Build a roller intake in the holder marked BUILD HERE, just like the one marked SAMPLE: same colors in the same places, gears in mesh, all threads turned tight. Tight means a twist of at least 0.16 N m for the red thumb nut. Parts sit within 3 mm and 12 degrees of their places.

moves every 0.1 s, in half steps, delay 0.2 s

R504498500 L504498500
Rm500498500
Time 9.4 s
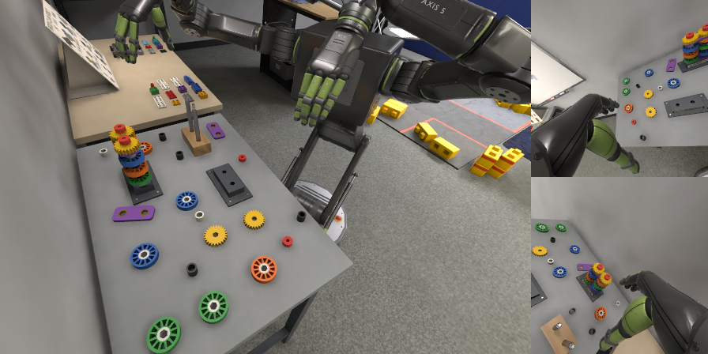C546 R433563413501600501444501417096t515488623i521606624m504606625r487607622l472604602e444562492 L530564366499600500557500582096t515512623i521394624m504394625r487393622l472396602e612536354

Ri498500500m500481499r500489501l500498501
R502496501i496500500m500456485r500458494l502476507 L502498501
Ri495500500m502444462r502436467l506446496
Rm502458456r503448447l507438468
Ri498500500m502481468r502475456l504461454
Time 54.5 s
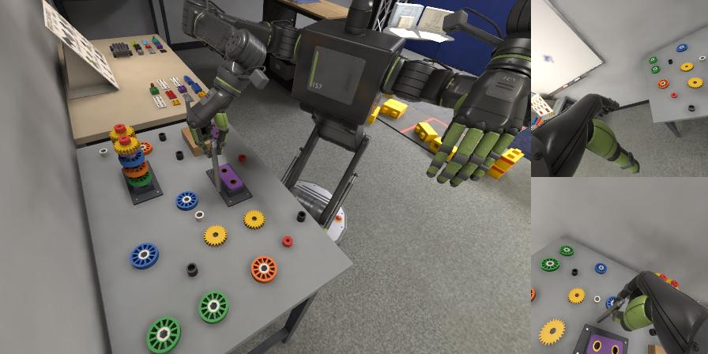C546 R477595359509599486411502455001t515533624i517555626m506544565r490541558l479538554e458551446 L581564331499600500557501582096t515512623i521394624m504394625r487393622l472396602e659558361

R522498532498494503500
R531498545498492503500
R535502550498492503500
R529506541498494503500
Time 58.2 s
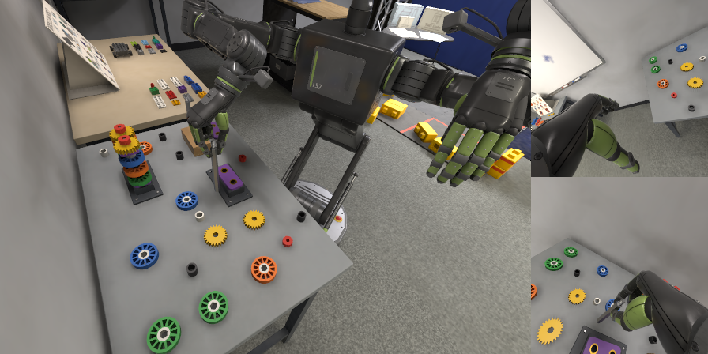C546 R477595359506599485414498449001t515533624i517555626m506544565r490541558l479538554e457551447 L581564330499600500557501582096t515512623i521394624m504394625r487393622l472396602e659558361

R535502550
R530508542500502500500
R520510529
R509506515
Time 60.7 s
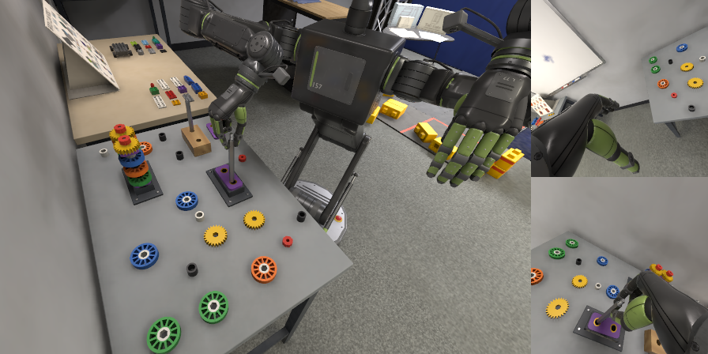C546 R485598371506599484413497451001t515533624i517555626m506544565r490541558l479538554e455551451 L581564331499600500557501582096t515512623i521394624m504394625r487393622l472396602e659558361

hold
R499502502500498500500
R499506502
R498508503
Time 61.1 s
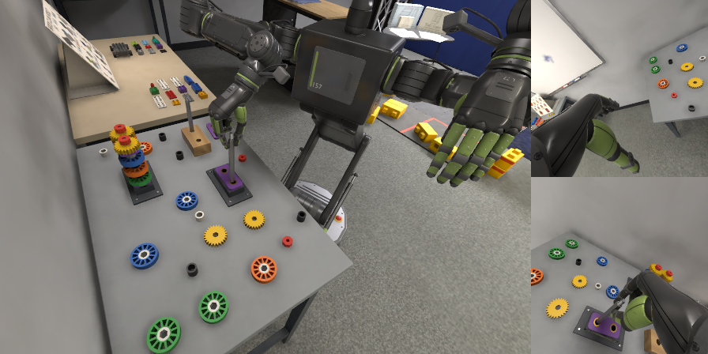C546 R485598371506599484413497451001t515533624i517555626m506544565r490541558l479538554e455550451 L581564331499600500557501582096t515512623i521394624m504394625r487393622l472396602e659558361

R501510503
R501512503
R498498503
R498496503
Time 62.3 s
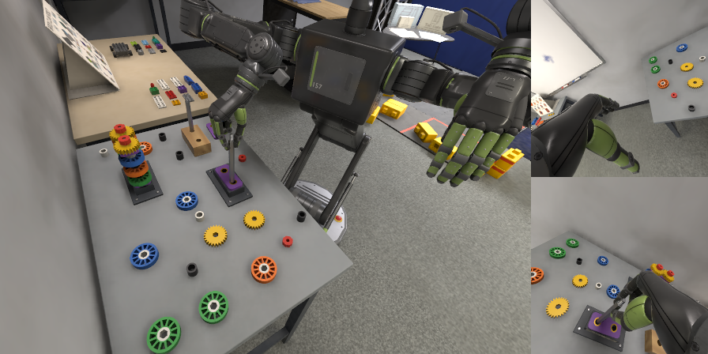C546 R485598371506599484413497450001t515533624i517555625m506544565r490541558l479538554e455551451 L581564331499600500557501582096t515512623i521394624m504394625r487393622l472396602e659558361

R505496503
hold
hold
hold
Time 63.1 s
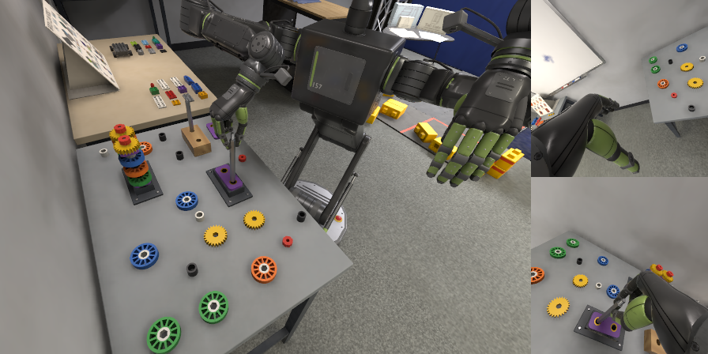C546 R486598371505599485413497450001t515533624i517555625m506544565r490541558l479538554e456550450 L581564331499600500557501582096t515512623i521394624m504394625r487393622l472396602e659558361

R498510503
R501508503
R501508503
R498508503
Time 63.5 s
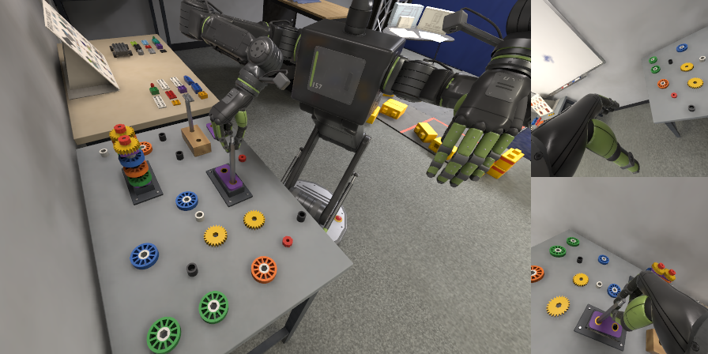C546 R486601371506599485413497450001t515533624i517555625m506544565r490541558l479538554e455552450 L581564331499600500557501582096t515512623i521394624m504394625r487393622l472396602e659558361

R495510504
R499498502
R499496502
hold
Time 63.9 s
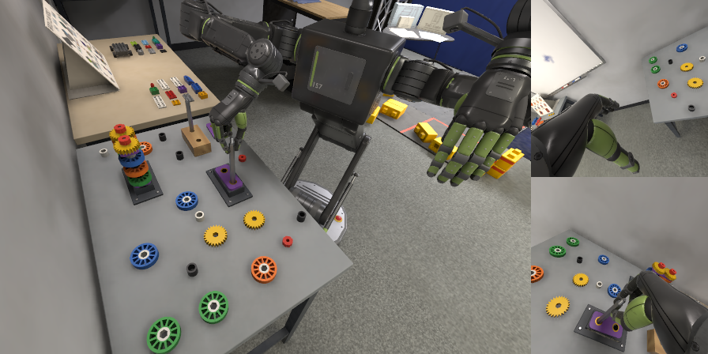C546 R486601371505599484413497451001t515533624i517555625m506544565r490541558l479538554e455553450 L581564331499600500557501582096t515512623i521394624m504394625r487393622l472396602e659558361

hold
hold
hold
hold
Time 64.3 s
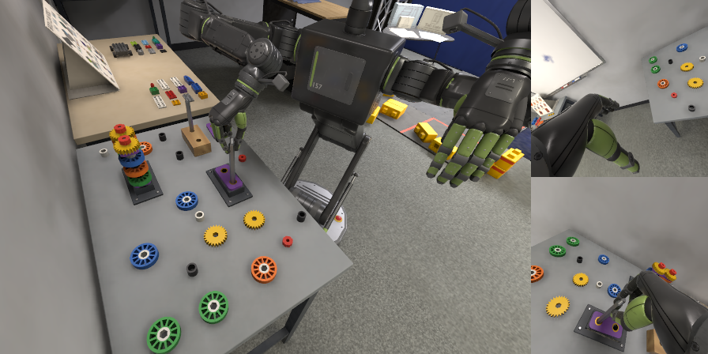C546 R486601371506599485413497450001t515533624i517555625m506544565r490541558l479538554e455552450 L581564330499600500557501582096t515512623i521394624m504394625r487393622l472396602e659558361

R498496503
R498494503
R498492503
R499492506
hold
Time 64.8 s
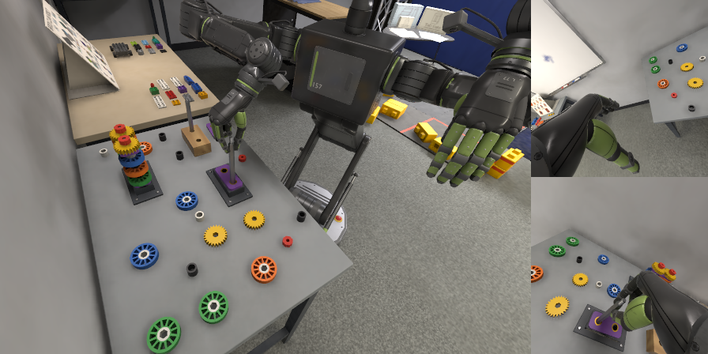C546 R485601371506599485413497450001t515533624i517555625m506544565r490541558l479538554e455552451 L581564330499600500557501582096t515512623i521394624m504394625r487393622l472396602e659558361

hold
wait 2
R502498501
R502502501
R501506503
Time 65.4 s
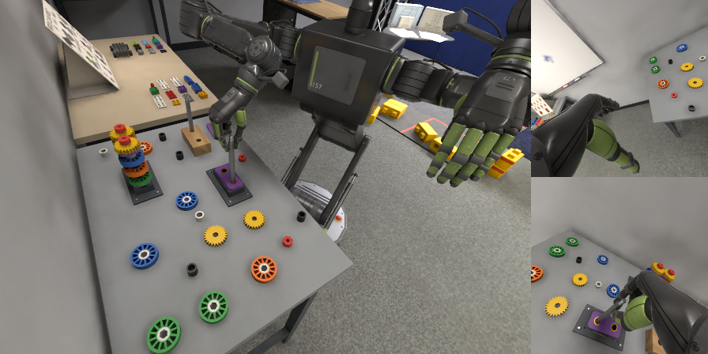C546 R485600371506599484413497451001t515533624i517555625m506544565r490541558l479538554e455552451 L581564331499600500557501582096t515512623i521394624m504394625r487393622l472396602e659558361

R501508503
R499510502
R499512502
R499498502
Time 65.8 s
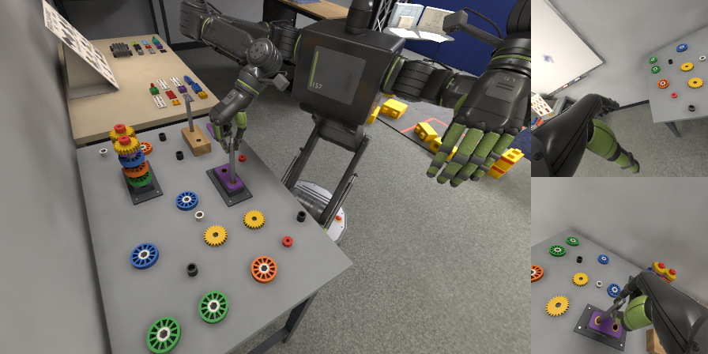C546 R486601371505599484413497451001t515533624i517555625m506544565r490541558l479538554e455552451 L581564331499600500557501582096t515512623i521394624m504394625r487393622l472396602e659558361

hold
hold
hold
hold
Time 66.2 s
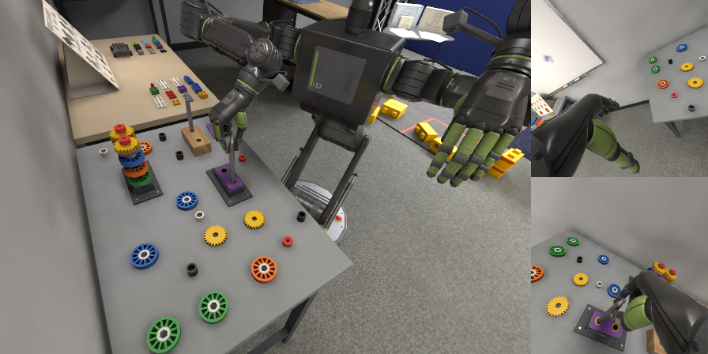C546 R486601371506599484413497450001t515533624i517555625m506544565r490541558l479538554e455552450 L581564330499600500557501582096t515512623i521394624m504394625r487393622l472396602e659558361

R500498504
hold
R499496502
R499492502
R500492500
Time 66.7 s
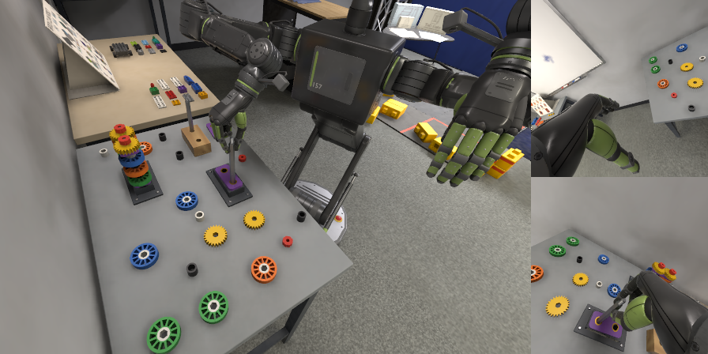C546 R485601371506599485413497450001t515533624i517555625m506544565r490541558l479538554e455552450 L581564331499600500557501582096t515512623i521394624m504394625r487393622l472396602e659558361

R499492502
hold
hold
hold
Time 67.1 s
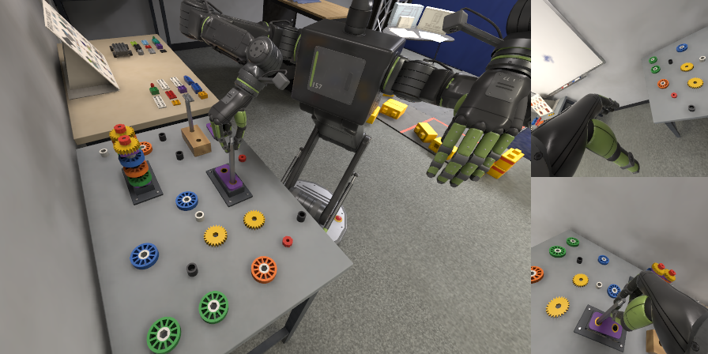C546 R485600370506599485413497451001t515533624i517555625m506544565r490541558l479538554e455552450 L581564331499600500557501582096t515512623i521394624m504394625r487393622l472396602e659558361

R499498502
R500500500
R502502501
R501504503
R500508504
R500510504
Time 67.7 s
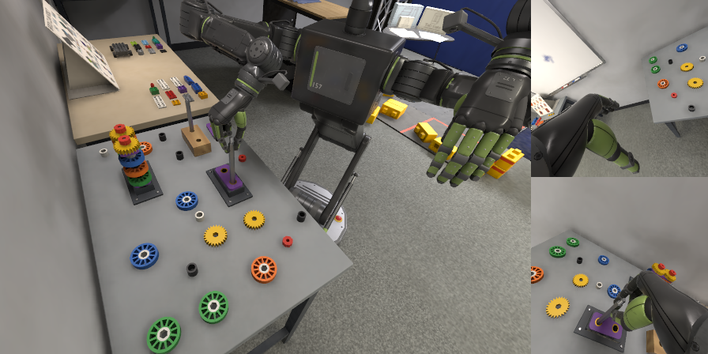C546 R485601370506599484413497451001t515533624i517555625m506544565r490541558l479538554e455552450 L581564331499600500557501582096t515512623i521394624m504394625r487393622l472396602e659558361

R500512504
R498498503
R498496503
hold
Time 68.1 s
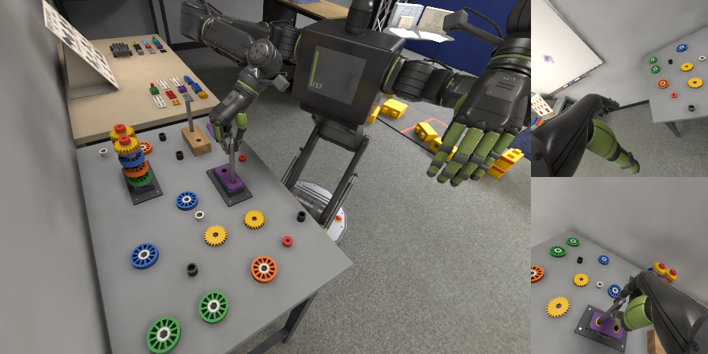C546 R486602370505599484413497450001t515533624i517555625m506544565r490541558l479538554e455553450 L581564331499600500557501582096t515512623i521394624m504394625r487393622l472396602e659558361

hold
hold
hold
R500496504
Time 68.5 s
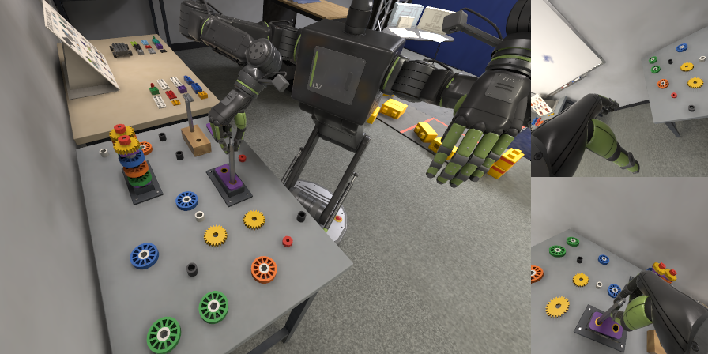C546 R485601370506599485413497450001t515533624i517555625m506544565r490541558l479538554e455553450 L581564330499600500557500582096t515512623i521394624m504394625r487393622l472396602e659558361

R500494504498502499500
R500492504498510499500
R500494504500518500500
R500494504500522500500
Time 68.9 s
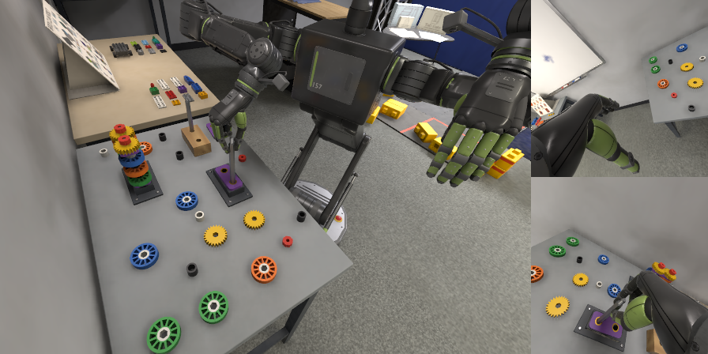C546 R486601371506599484413497451001t515533624i517555625m506544565r490541558l479538554e455552450 L581564331499600500557501582096t515512623i521394624m504394625r487393622l472396602e659558361

R500496504500522500500
R500496504500514500500
hold
hold
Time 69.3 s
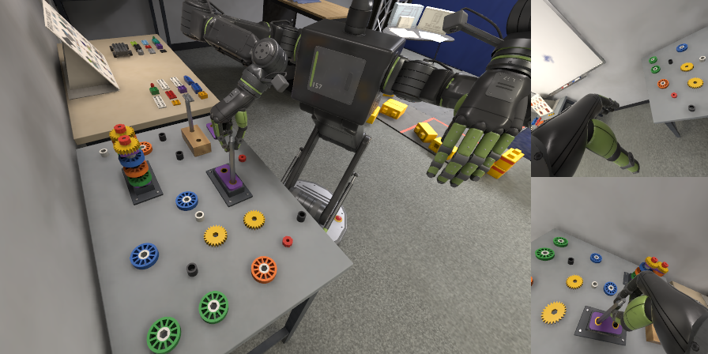C546 R485600371504599483406497465001t515533624i517555625m506544565r490541558l479538554e457551447 L581564330499600500557501582096t515512623i521394624m504394625r487393622l472396602e659558361

R499498502
hold
R500500500502500501500
R500504500
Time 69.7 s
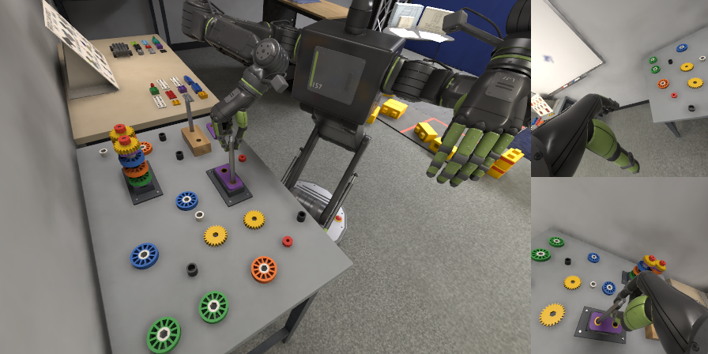C546 R485600371503599483406497467001t515533624i517555625m506544565r490541558l479538554e457551446 L581564331499600500557501582096t515512623i521394624m504394625r487393622l472396602e659558361

R499508502500498500500
R498508503500490500500
R498508503500482500500
R500510504500478500500
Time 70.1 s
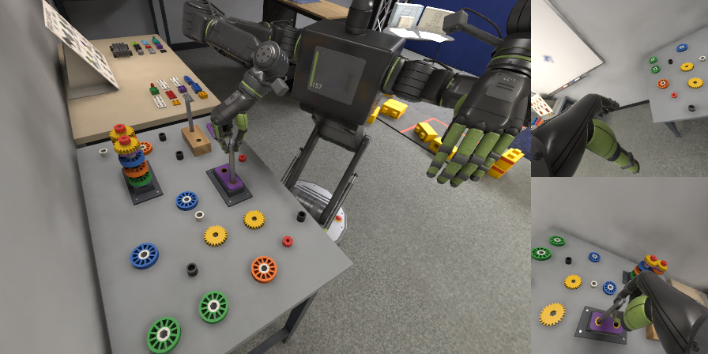C546 R485601371503599484406497465001t515533624i517555625m506544565r490541558l479538554e458552446 L581564330499600500557501582096t515512623i521394624m504394625r487393622l472396602e659558361

R498498503500504500500
hold
hold
hold
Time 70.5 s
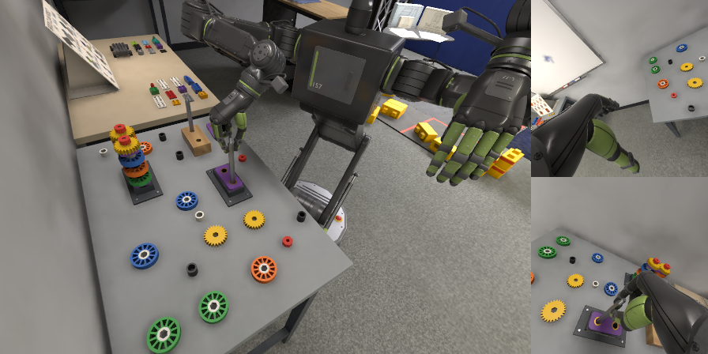C546 R485601371504599484408497461001t516533624i517555625m506544565r490541558l479538554e456552448 L581564331499600500557501582096t515512623i521394624m504394625r487393622l472396602e659558361

hold
hold
R499496502
R499494502500498500500
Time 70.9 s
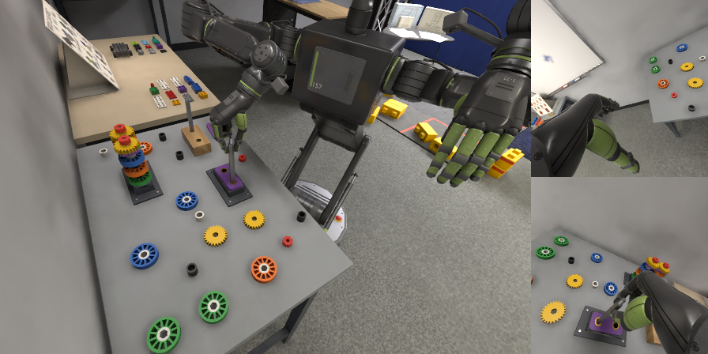C546 R485601371503599484408497462001t515533624i517555625m506544565r490541558l479538554e457552447 L581564331499600500557501582096t515512623i521394624m504394625r487393622l472396602e659558361

R501492503500486500500
R501494506500476500500
R500496504498482499500
hold
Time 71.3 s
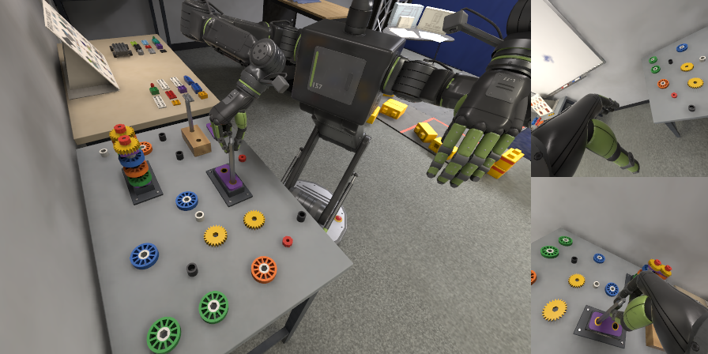C546 R485601371505599485411497455001t515533624i517555625m506544565r490541558l479538554e456552448 L581564330499600500557501582096t515512623i521394624m504394625r487393622l472396602e659558361

hold
hold
hold
hold
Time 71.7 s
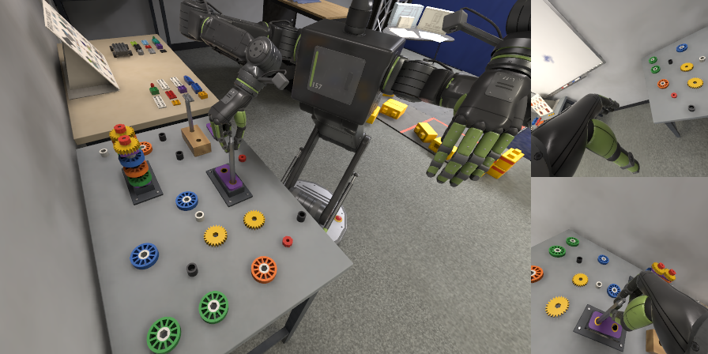C546 R485601371506599485413497450001t515533624i517555625m506544565r490541558l479538554e455552451 L581564331499600500557501582096t515512623i521394624m504394625r487393622l472396602e659558361

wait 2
R501502503
R501508503
R501510503
R498512503
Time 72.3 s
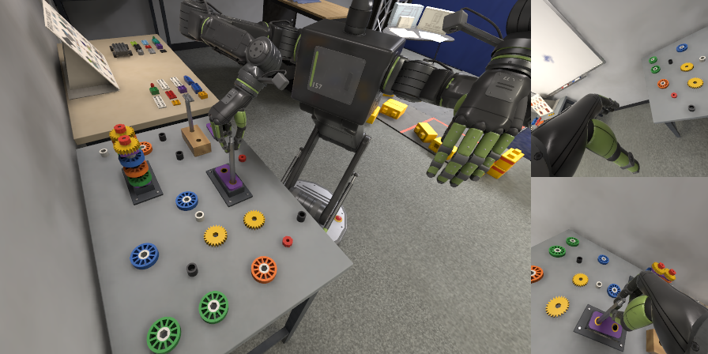C546 R485601371506599484413497451001t515533624i517555625m506544565r490541558l479538554e455553450 L581564331499600500557501582096t515512623i521394624m504394625r487393622l472396602e659558361

R498498503
hold
hold
R501498503
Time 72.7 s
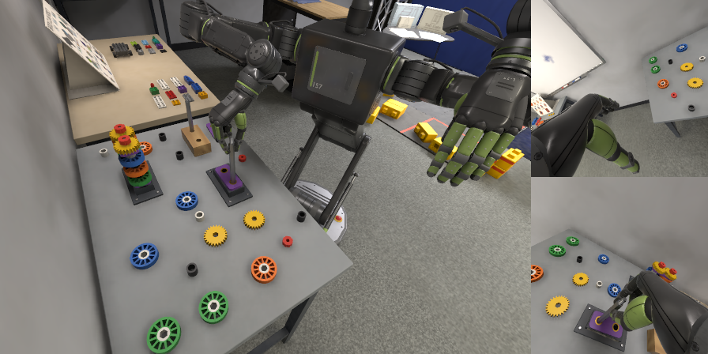C546 R485602371506599484413497451001t515533624i517555625m506544565r490541558l479538554e455553451 L581564331499600500557501582096t515512623i521394624m504394625r487393622l472396602e659558361

hold
hold
R498494503
R498492503
